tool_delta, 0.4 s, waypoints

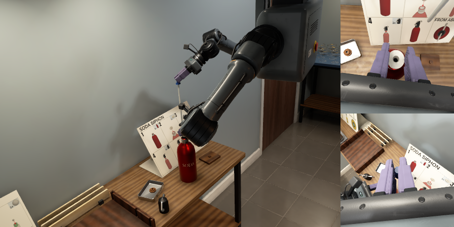R -12 463 1359, -81 58 -13, -16 0 99, 11. L -11 705 1261, -40 71 57, 82 0 58, 30. Base. Camera 1768, -5 43 90, 99 11 0

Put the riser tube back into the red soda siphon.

R500500500500500500489 L490500510500499500499 B500500500
